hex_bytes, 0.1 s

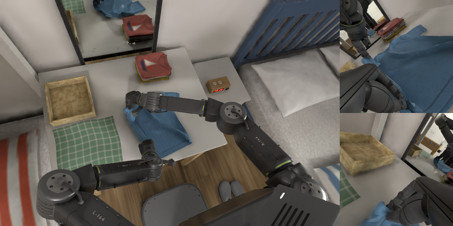R -59 879 404, -21 97 -12, -60 -4 80, 0, tips 12 31 106, 22 39 105, 7 42 106, -8 36 47, -18 35 42. L 50 901 209, 8 100 5, 25 3 -97, 0, tips 12 -29 105, 14 -41 105, 5 -38 53, -8 -36 47, -18 -35 43. Base. Camera 1748, 14 91 39, 99 -15 0

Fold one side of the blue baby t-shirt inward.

7B27E67CB7F67FB8A8FFF80080080080080080080080080080080080080080080081A7F98067FA7C2804FFF800800800800800800800800800800800800800800800800800800
